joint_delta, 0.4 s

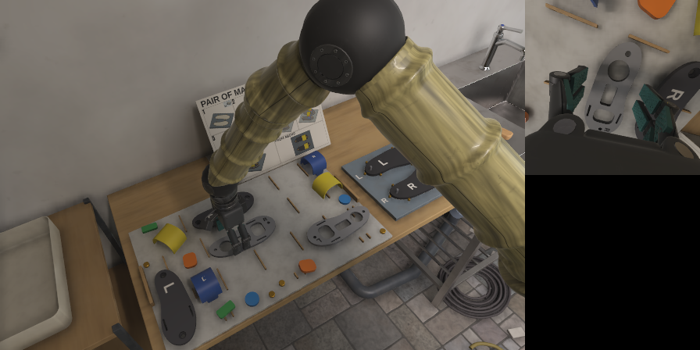R joints 134 3 -8 102 8 -32 -70, 745 -319 50, 0 0 -100, 82 -57 0, 85. Torso joints 651. Base. Camera 392 133 853, 33 -62 -71, -91 -41 -7

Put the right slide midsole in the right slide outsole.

R491502502499499508500500 B500500500
